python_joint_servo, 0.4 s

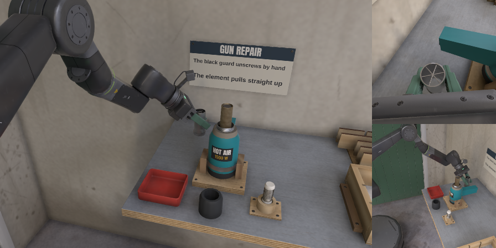R joints 24 76 50 -63 46 -77, 707 -483 91, 8 -74 -67, -99 -10 0, 35. Torso joints 471. Camera -99 -324 539, 87 -11 -49, -12 -99 1
arm.servo_j([0.425, 1.325, 0.865, -1.100, 0.804, -1.347])
arm.gripper.move(0.035)
torso.move(0.471)

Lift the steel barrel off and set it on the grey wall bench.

arm.servo_j([0.424, 1.407, 0.822, -1.136, 0.784, -1.296])
arm.gripper.move(0.026)
